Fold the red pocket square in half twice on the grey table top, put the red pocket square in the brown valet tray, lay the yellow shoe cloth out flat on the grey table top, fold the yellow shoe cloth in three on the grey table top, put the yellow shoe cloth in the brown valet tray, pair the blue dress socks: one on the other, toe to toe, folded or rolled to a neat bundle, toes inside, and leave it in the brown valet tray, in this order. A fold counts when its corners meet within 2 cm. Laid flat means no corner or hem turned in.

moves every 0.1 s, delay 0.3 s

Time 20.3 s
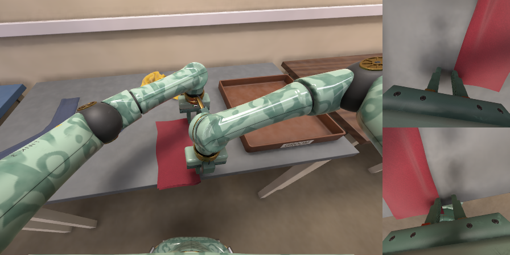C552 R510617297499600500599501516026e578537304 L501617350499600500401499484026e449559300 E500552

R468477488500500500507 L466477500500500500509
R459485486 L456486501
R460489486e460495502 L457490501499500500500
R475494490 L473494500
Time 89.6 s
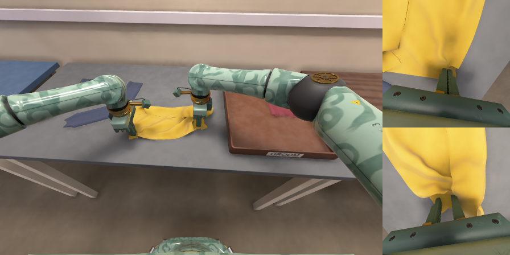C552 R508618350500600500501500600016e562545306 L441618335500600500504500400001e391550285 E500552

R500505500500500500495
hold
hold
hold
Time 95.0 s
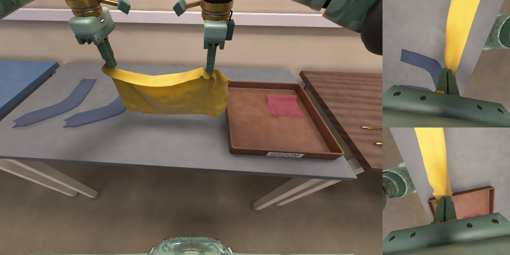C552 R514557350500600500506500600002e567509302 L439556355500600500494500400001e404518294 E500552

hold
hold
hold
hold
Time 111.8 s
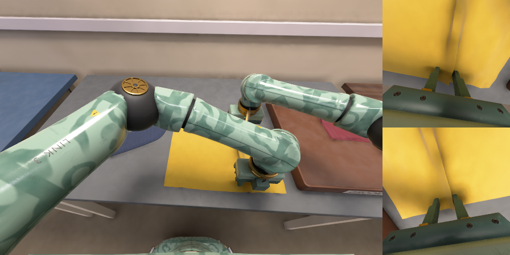C552 R547618338500600501400500506023e603553292 L544618287500600500600500494023e476542297 E500552

R501506500499500500493 L500506500500500501493
R501506500499500500493 L499505500500500501493
R501505500 L499505501500500500495
L499505501500500500495
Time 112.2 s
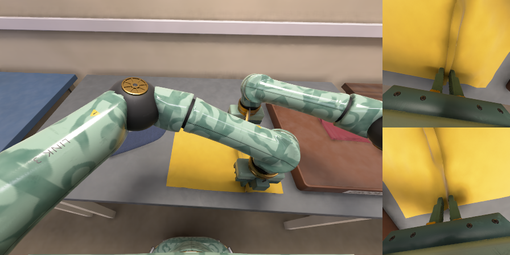C552 R547618338500600501400500506004e603553292 L544618287501600500600499494010e476542297 E500552

hold
hold
R491487500 L489487501
R480469501 L478469502
R472458503500500499495 L472459501
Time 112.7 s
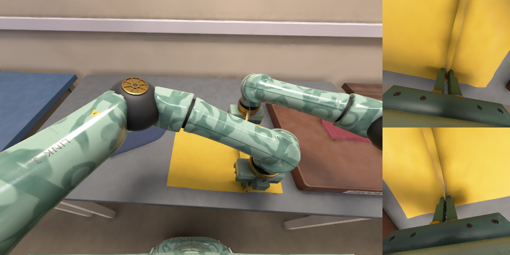C552 R547618338499600500400499506004e602553292 L544618287500600500600500494009e476541297 E500552

R469457501 L469458500
R467461502500500500500 L467461501
R464464503 L464464502
R461467503 L461467502
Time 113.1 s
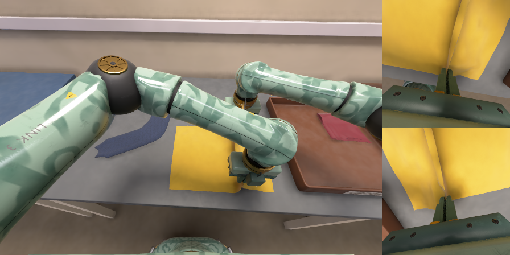C552 R540608338500600500400500506004e598547295 L537607287501600500600499494003e468533300 E500552

R460472502 L459473501e459481503
R458492502 L457492501e459495503
R457512503 L457511502e460507503
R459526504 L458524503e462516502
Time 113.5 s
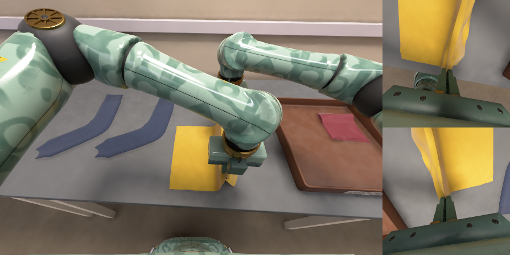C552 R525592339500600500400500506003e587537302 L522592288501600501600499494003e453520303 E500552

R464528503 L462527502e464520501
R477518500 L477518500
R492507500 L492506499
hold
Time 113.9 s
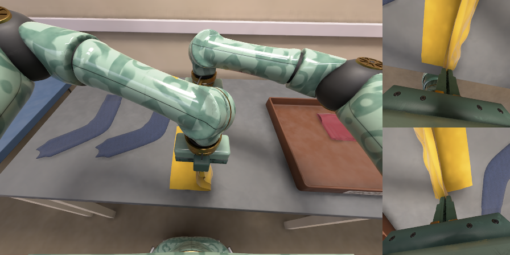C552 R507595340501600499400501506003e570539305 L504595289501600500600499494003e435522304 E500552

hold
hold
R490512499 L490513498
R481525497500499500500 L482525497500499500500
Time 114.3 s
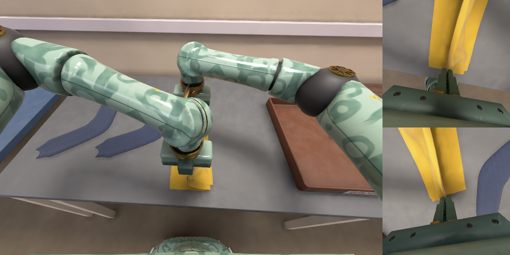C552 R501599340500600500400500506003e564542306 L498599290500600500600500494003e429525304 E500552

R476531497 L478530497
R478528498 L480529497
R484524499e482512496 L485525497
R489520499501499501510e487508497 L489519499500499500510
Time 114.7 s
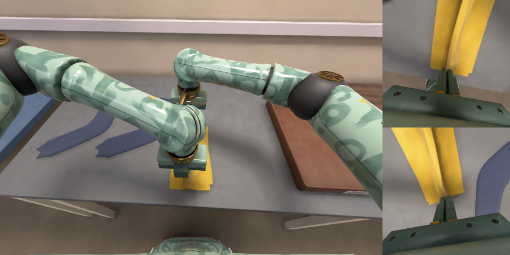C552 R497605340500600499400500506003e560545305 L494604289500600500600500495003e426529304 E500552

R492510500e491505498 L492510500
R493502500500500500513 L493502500500500500518
R493497500 L493498500
R492497500 L492497500
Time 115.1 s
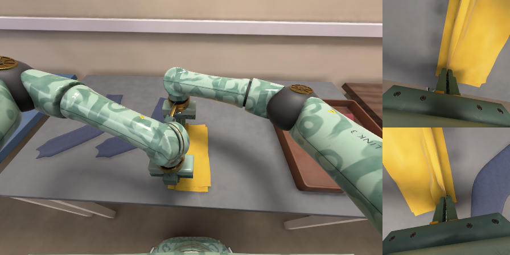C552 R490616339500600500400500505013e552551304 L487615288500600500600500495008e420537302 E500552

R487498500 L487498501
R482500500 L483500501
R487504500 L487504500
R495505500 L495505500
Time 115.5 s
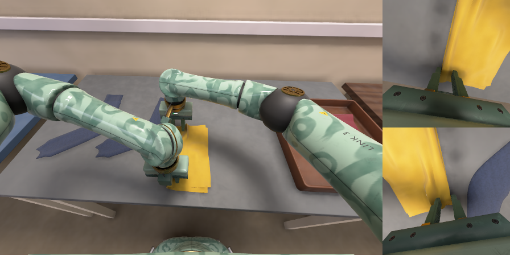C552 R487616340500600500400500505026e548551303 L484616289500600500600500495026e417537301 E500552

R502488501 L502487500
R507468501 L507468499
R521467502 L520468497e519478506
R535478503 L534479496
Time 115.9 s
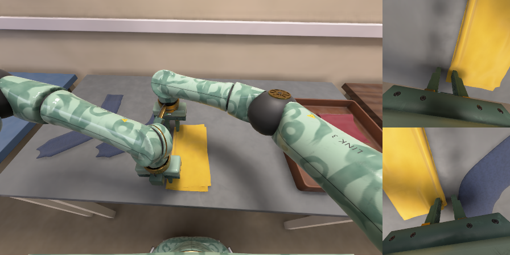C552 R482617340500600500400501505026e542552301 L479617289500600500600500495026e412538299 E500552

R544487504 L543487496
R543490504500500500500 L542490496
R527494502 L526494496
L509498498
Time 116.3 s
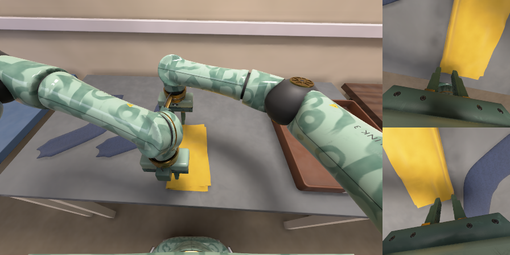C552 R490606341500600500400500505026e552546305 L487606288500600500600500495026e420530302 E500552

R500500499
hold
hold
hold
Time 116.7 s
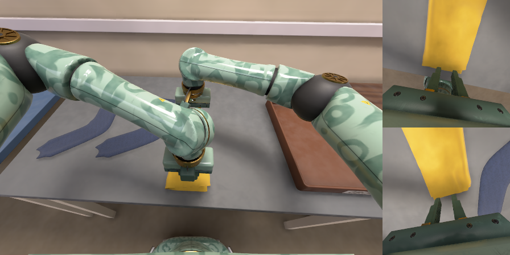C552 R501603342500600500400500505026e563545305 L499603287500600500600500496026e432527304 E500552

hold
R501500500
hold
hold
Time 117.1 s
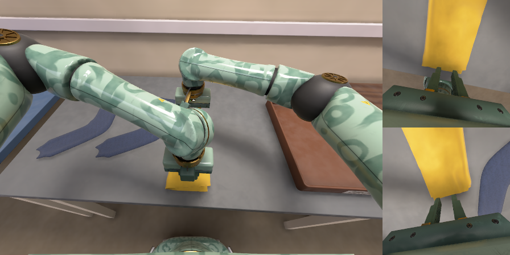C552 R501603342500600500400500505026e564545305 L499603287500600500600500495026e432527304 E500552

L500499499
hold
R503509497500500500508 L507509503500500500508
R509526492e510513498 L520527509
R511536491e512518496 L524535511
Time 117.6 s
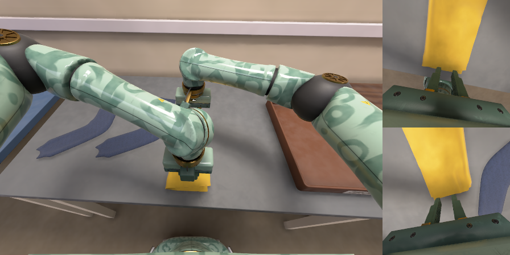C552 R502604342500600500400500505026e564545305 L499603287500600500600500495026e432527304 E500552

R508532494 L518532508
R503520496 L508521503
R501509498 L502509500
R500502499500500500503
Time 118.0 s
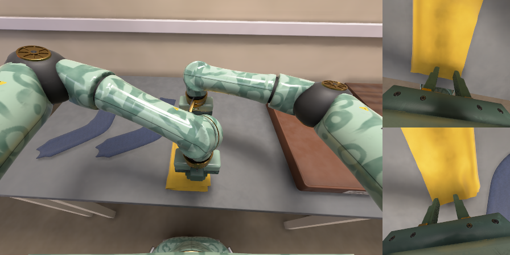C552 R504613340500600500400500505034e567550304 L505612290500600499600500495034e438535305 E500552

R500502499500500500503
R500502499500500500490 L500501500500500500490
R500502499499500500490
R500502499499500500490
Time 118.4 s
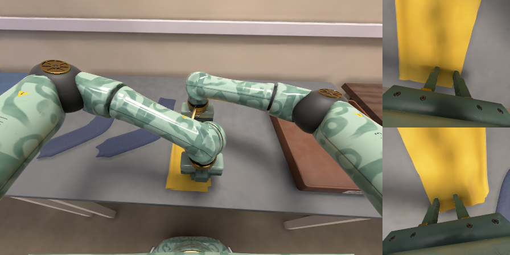C552 R505618340500600500400500505037e568553304 L507618291500600500600500495034e440539305 E500552

L500501500500500500497
hold
R500502499500500500492
hold
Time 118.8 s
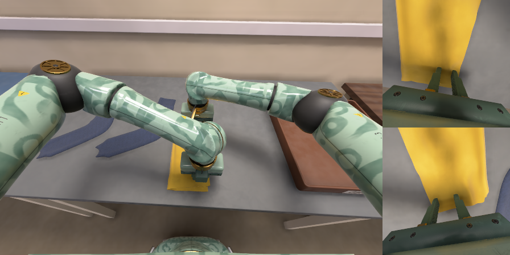C552 R505618339500600500400500505037e568553304 L507618291500600500600500495025e440539305 E500552

hold
R500502500499500500490 L500501500500500500490
R500503500499500500490
R501503500500500500493 L500502500500500500494
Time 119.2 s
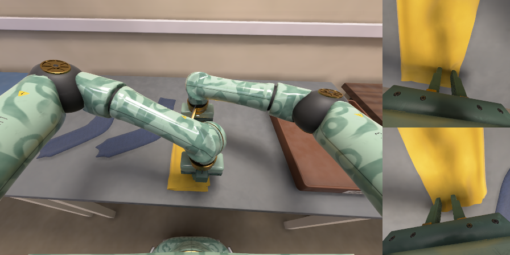C552 R505618339500600501400500505024e568553304 L507618291500600500600500495022e440539305 E500552

R501502500500500500493 L500501500500500500494
R501502500500500500494
R500503500 L500502500
hold
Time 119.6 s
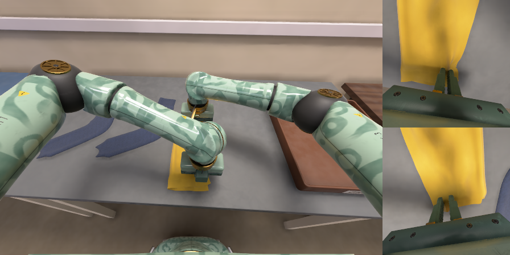C552 R505618340500600500400500505013e568553304 L507618292500600500600500495007e441539305 E500552

R500503500500500499495
hold
R500503500499500500500
hold
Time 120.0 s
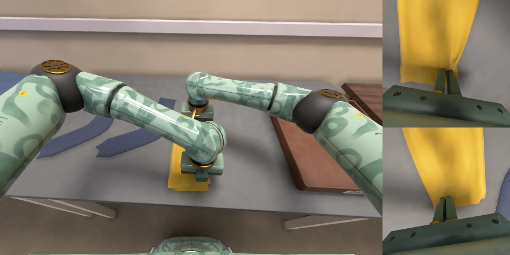C552 R505618340500600500400500505004e568553304 L507617292500600500600500495007e441539305 E500552

hold
hold
R501497496 L498496496
R503493492 L496492493
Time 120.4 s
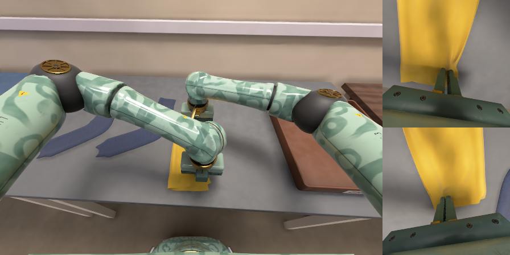C552 R505618340500600500400500505002e567553304 L507617292500600500600500495007e441539305 E500552

R503498492 L495498491
R502505492500500500511 L496505492500500500510
R501506495 L497506495
R501502498 L499503499
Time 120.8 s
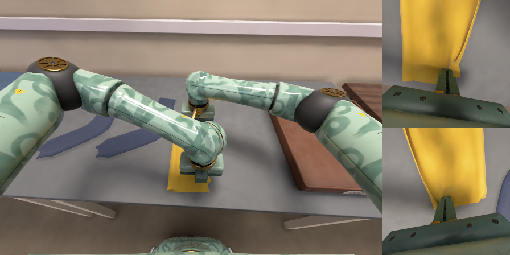C552 R506616338500600500400500505002e569552303 L507616290500600500600500495003e440537305 E500552

hold
R500502499500500500514 L500501499500500500513
hold
R500503499500500500514 L500502500500500500514
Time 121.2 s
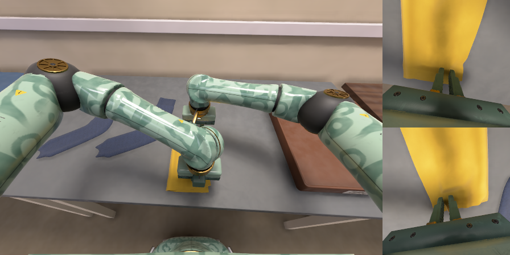C552 R507618336500600500400500505013e571553303 L506617288500600500600500495013e440539305 E500552

Le499505500
R500499500 L499498499
R499485502 L497484499
R496469505 L494469499
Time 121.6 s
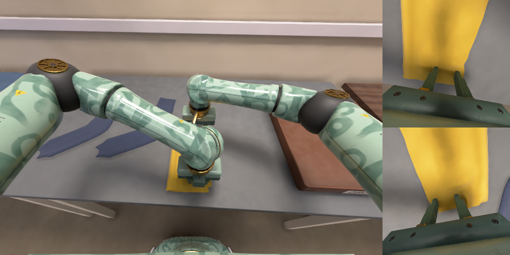C552 R506618336500600501400500505040e571553303 L506618288500600500600500495040e440539305 E500552

R489464513 L486465498
R485470518 L480471497
R489483513 L485483498
R496494505
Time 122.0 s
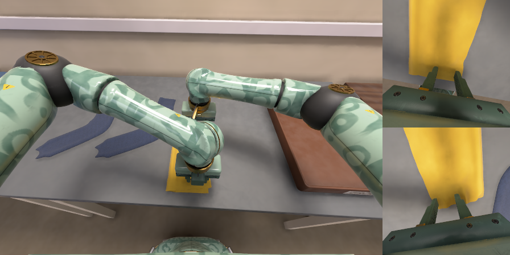C552 R506611337500600500400500505040e570549304 L504611288500600500600500495040e437534305 E500552

R500499501500500500500
hold
hold
R500500499
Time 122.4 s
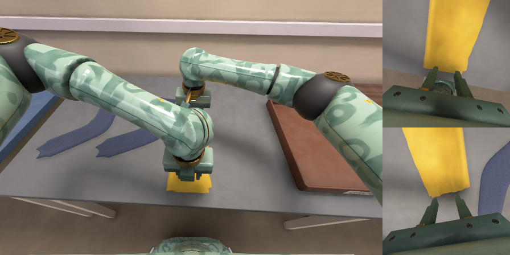C552 R502603342500600500400500505040e564544305 L499603287500600500600500495040e432527304 E500552

hold
hold
L500500500
hold
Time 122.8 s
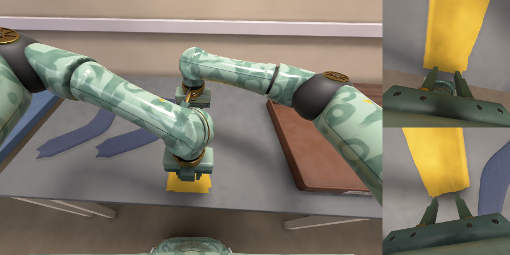C552 R502603342500600500400500505040e564544305 L499603287500600500600500495040e432527304 E500552

hold
R507517490500496500496 L514518505500496500497
R513534482500493500500 L526534510500493500496e525530503
R513537485500494500500 L524536508500494500500
R506527492500497500491 L513527504501497500491
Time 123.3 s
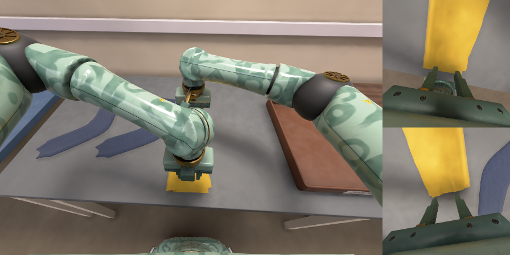C552 R502604342500600500400500504040e564544305 L500604288500600500600500496038e432527304 E500552

R499514496 L503515501
R497504498500500500491 L498505500500499499491
R496503499 L496502500
R495503499500500500491 L495502500500500500491
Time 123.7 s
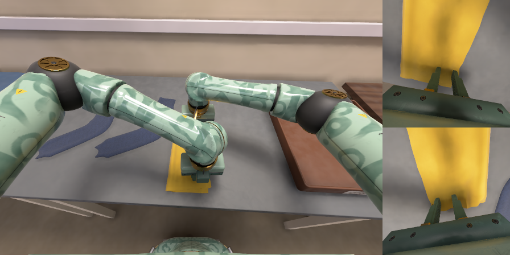C552 R506617336500600500400500497027e570553303 L507617291499600500600501503027e441538305 E500552

R494502499 L494502500
R494502499499500500495 L494502500500500500495
R495502499499500500495 L493502499500500500495
R496503499 L494502499
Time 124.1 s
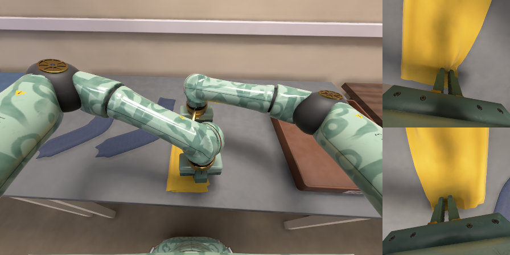C552 R504618337500600501400500497010e568554303 L506617291500600500600500503010e439539305 E500552

R497502499
hold
L498501500
hold
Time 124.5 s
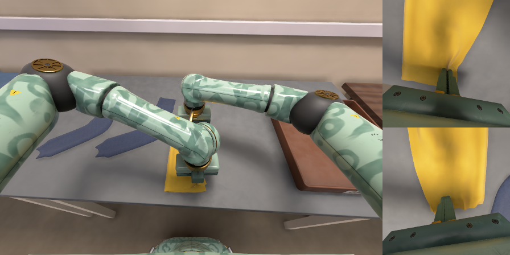C552 R502618336500600500400500497000e566554304 L504617291501600500600499503002e437539305 E500552

hold
hold
R499499499500500500507
R500497500500500500538
R502494501
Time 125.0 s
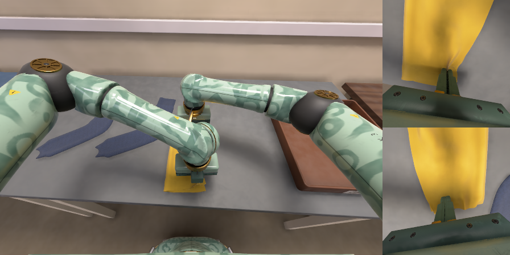C552 R502617336500600500400500497000e566553304 L504617291500600500600500503002e437538305 E500552

R504492501
R503500501
R501510501
R500510500
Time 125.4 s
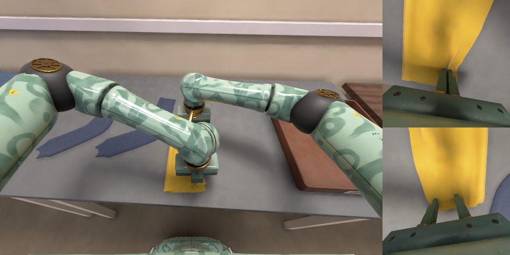C552 R502616336500600500400500497038e567553304 L504617291500600500600500503002e437538305 E500552

hold
R500504499499500500490
R500504499499500500490
R500504499499500500495
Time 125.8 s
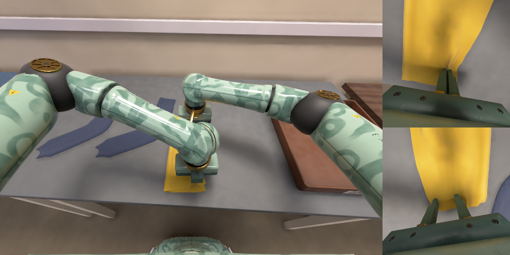C552 R503617337500600501400500497038e567554304 L504617291500600500600500503002e437538305 E500552

hold
hold
hold
R501504500500500500490
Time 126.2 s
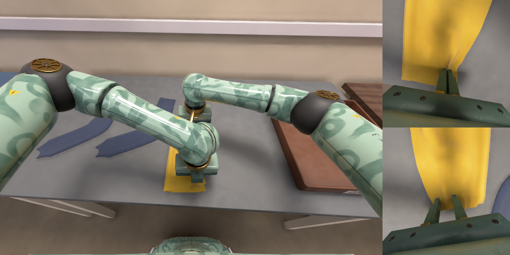C552 R503617337500600500400500497027e567554304 L504617291500600500600500503002e437538305 E500552

R501505500500500500490
R501505499500500500492
R501504499499500500492
R501504499499500500495
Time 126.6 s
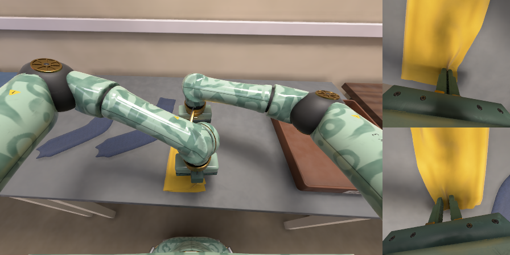C552 R503617337500600500400500497016e567554304 L504617291500600500600500503002e437538305 E500552

R501505500
hold
hold
hold
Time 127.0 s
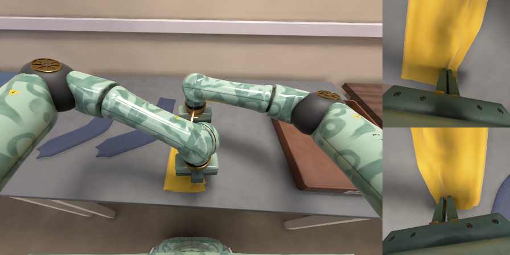C552 R503617337499600500400499496002e567554303 L504617291500600500600500503002e437538305 E500552

hold
R498494499 L497491499
R495483499 L493482499
R489476499 L489477499
R485475497 L485477497
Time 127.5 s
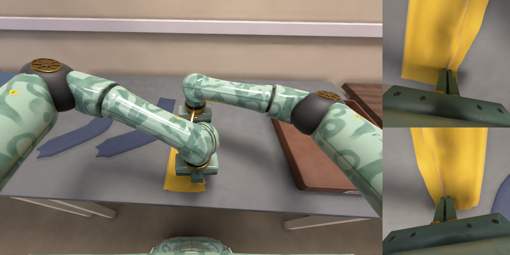C552 R503617337499600500400499496002e567554303 L504617291500600500600500503002e437538305 E500552

R480478496 L481479496
R479482496 L479482496
R485489497 L485489497
hold
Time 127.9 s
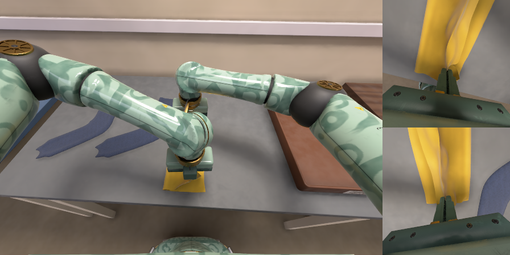C552 R498608336500600500400500497002e564549305 L498607290501600501600499503002e432531305 E500552

L500500499
hold
hold
hold
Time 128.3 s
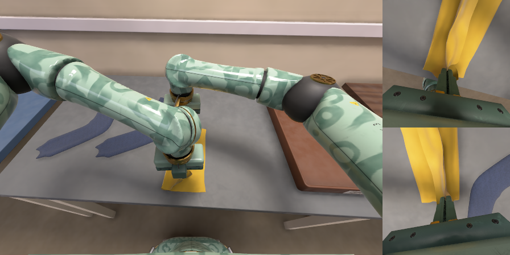C552 R493604335500600500400500497002e559546305 L494604289501600500600499503002e426527303 E500552

R500500499
R499500499
hold
hold
hold
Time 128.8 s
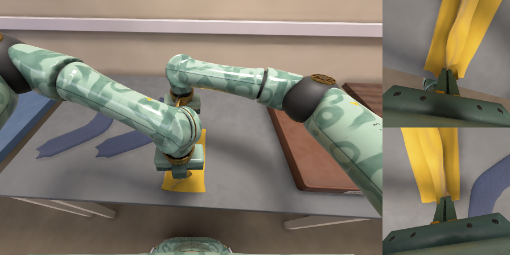C552 R493604335500600500400500497002e559546305 L493604289500600500600500503002e426527303 E500552

hold
R511509501500505499500 L506509498500505500500
R521518503500510499500 L512518496500509500500e514520503
R523522503500509500500 L515522497500508500500e515522503
R519520502500506500500 L514521498500506500500e514519502
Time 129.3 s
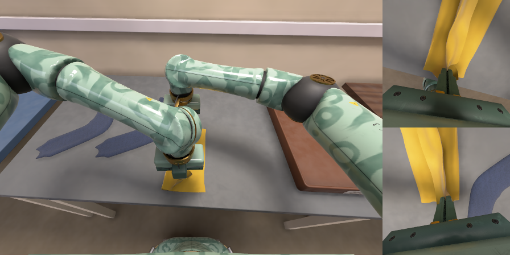C552 R493604335500600500400500497002e559546305 L494604289500600500600500502002e426527303 E500552

R514520499 L512520497e513519501
R512519499500501500510 L510518497500501500509
R509512499501500500509 L508511499
R507504499501500500515 L507504499500500499511
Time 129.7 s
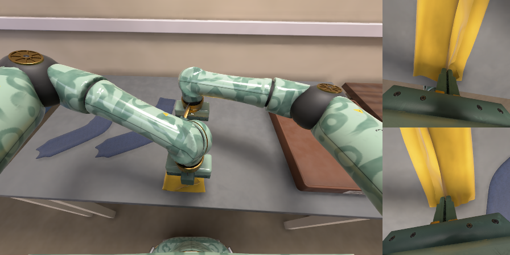C552 R502614336500600499400500509002e565550304 L500614288500600500600500491002e432535305 E500552

R506503499500500500500 L506502499
R507503499499500500511e505498500 L506502499500500500512
R507502499 L507502500
R506499499 L505499500
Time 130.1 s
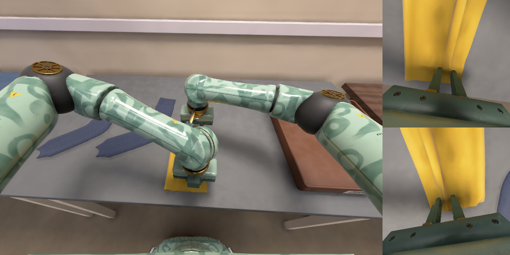C552 R505618336500600501400500509023e569553303 L503617288500600500600500491022e436540305 E500552

R500485500 L499484500
R492469502 L491468499
R479463505 L478464498
R472470506 L470471498
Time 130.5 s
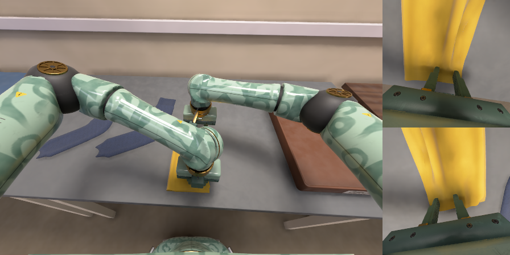C552 R508617336500600500400500509034e571552303 L505617287500600499600500491034e439540305 E500552

R480483505 L478484500
R493494502
hold
hold
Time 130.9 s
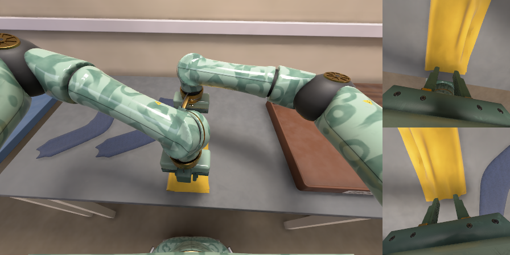C552 R499604338500600500400500509034e565545305 L496603287501600500600499491034e430529304 E500552

L499499499
B493502499
B481504497
B468506495
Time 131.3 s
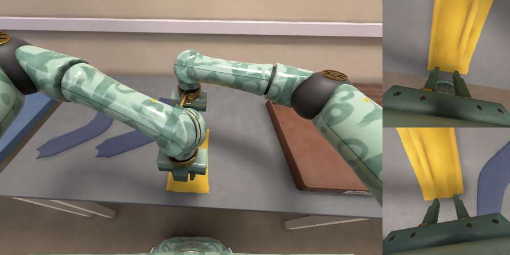C552 R498603338500600500400500509034e563544305 L495603287500600500600500491034e428528304 E500552

B457507494
B448509493
B442511492
B439511491
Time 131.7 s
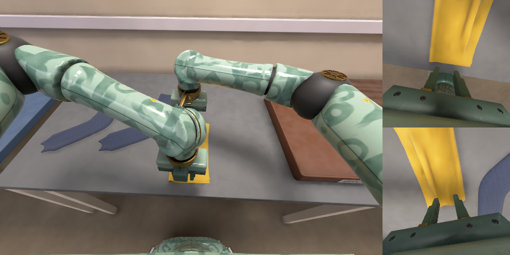C552 R498603338500600499400500509034e563544308 L495603287500600499600500491034e428527306 E500552

B439511492
B443510492
B451509493
B461507495
